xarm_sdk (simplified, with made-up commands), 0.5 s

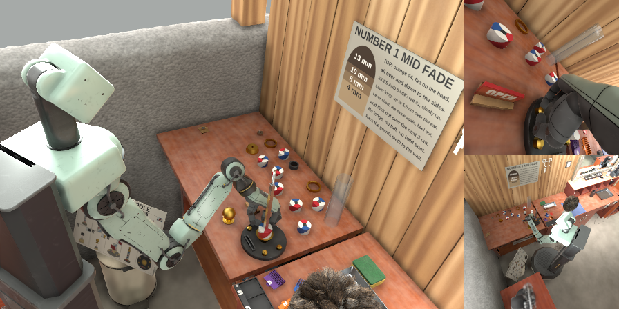R 515 -267 777, -26 -16 -95, 52 -86 0, 4, tips 22 38 129, 24 70 131, 8 53 76, -14 51 67. Base. Camera -323 -575 1836, 68 37 -64, 51 -86 5
arm.set_servo_cartesian([514.5, -267.4, 776.8, -179.9, 17.8, 31.2])
arm.set_gripper_position(29)
arm.move_thumb(21.9, 38.5, 128.7)
arm.move_index(24.2, 69.6, 131.2)
arm.move_middle(8.2, 53.4, 76.0)
arm.move_ring(-14.2, 51.3, 67.4)
base.move(0.0, 0.0, 0.0)

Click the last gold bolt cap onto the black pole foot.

arm.set_servo_cartesian([532.1, -257.2, 794.3, -179.9, 17.8, 31.2])
arm.set_gripper_position(66)
arm.move_thumb(21.8, 34.5, 128.3)
arm.move_index(24.2, 73.0, 130.4)
arm.move_middle(8.2, 53.4, 76.9)
arm.move_ring(-14.2, 50.3, 68.4)
base.move(0.1, 0.0, 0.0)
